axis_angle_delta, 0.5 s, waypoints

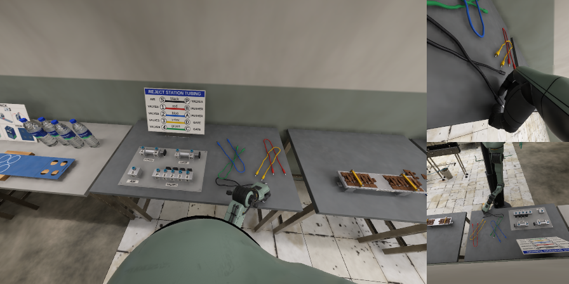R 319 -343 1, -29 -28 -92, 63 -78 3, 13, tips 22 33 129, 23 78 130, 8 52 89, -13 49 80. Base. Head -15 48. Camera 106 -20 799, 65 -17 -74, -26 -97 0

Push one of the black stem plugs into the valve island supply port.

position: 0.0 0.0 -0.1; gripper: 0.0; thumb: 0.3 2.2 -0.9; index: 0.4 -2.2 -1.0; middle: 0.0 0.0 -0.6; ring: 0.0 0.0 -0.6
base: 0.0 0.0 0.0
